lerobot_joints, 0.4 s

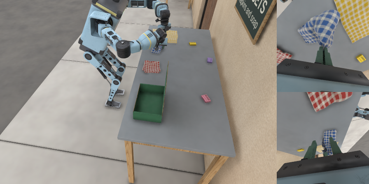R joints 110 54 -78 99 109 -72 -46, 526 -194 142, 1 54 -84, -100 2 0, 43. L joints 120 9 -88 79 88 -91 20, 550 -2 132, 7 -1 -100, 76 65 5, 3. Torso joints 386. Base. Camera 554 -1558 973, -11 69 -71, 99 15 0
{"right_j1.pos": 109.8, "right_j2.pos": 53.7, "right_j3.pos": -78.3, "right_j4.pos": 99.5, "right_j5.pos": 109.1, "right_j6.pos": -71.8, "right_j7.pos": -46.3, "right_grip.pos": 39, "left_j1.pos": 120.0, "left_j2.pos": 9.3, "left_j3.pos": -88.2, "left_j4.pos": 78.8, "left_j5.pos": 87.6, "left_j6.pos": -90.7, "left_j7.pos": 20.2, "left_grip.pos": 3, "t1.pos": 386.3, "forward.pos": 0.0, "left.pos": 0.0, "turn_left.pos": 0.0}

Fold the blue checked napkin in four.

{"right_j1.pos": 108.6, "right_j2.pos": 55.5, "right_j3.pos": -77.1, "right_j4.pos": 99.9, "right_j5.pos": 111.5, "right_j6.pos": -70.6, "right_j7.pos": -48.5, "right_grip.pos": 39, "left_j1.pos": 126.1, "left_j2.pos": 9.5, "left_j3.pos": -87.1, "left_j4.pos": 80.5, "left_j5.pos": 89.4, "left_j6.pos": -93.3, "left_j7.pos": 17.8, "left_grip.pos": 4, "t1.pos": 385.4, "forward.pos": 0.0, "left.pos": -0.1, "turn_left.pos": 0.0}
